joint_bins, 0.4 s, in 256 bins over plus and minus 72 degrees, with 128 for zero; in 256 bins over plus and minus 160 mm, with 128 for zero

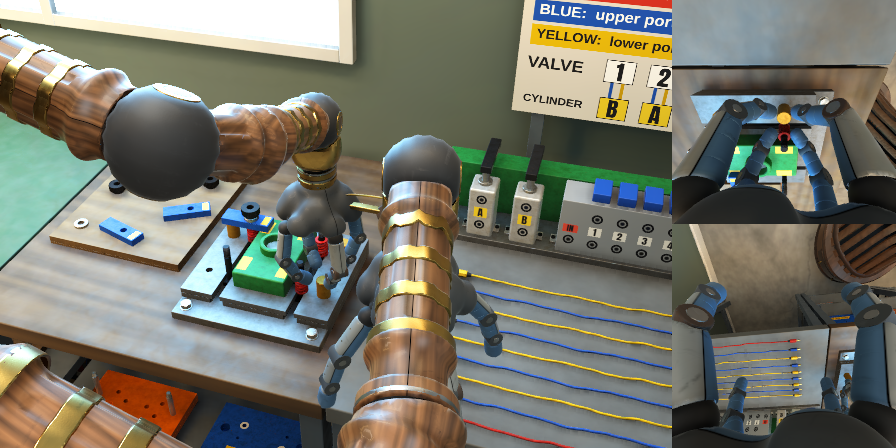R joints 46 67 -90 111 68 -98 -27, 621 -163 222, 0 0 -100, 0 100 0, 195, tips 0 -110 179, 109 0 179, 0 109 179, -109 0 179. L joints -53 82 118 103 -74 -65 39, 625 197 92, 0 0 -100, 9 -100 0, 35, tips 0 28 178, 28 1 179, 0 -27 179, -28 0 178. Torso joints 515. Base. Camera 328 -757 952, 25 75 -61, 94 -34 -3

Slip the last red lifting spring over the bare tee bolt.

128 128 128 128 128 128 128 255 128 128 128 128 128 128 128 128 128 128 128 128 127 133 124 133 123 125 127 46 128 128 128 128 128 128 128 128 128 128 128 128 128 128 128 128
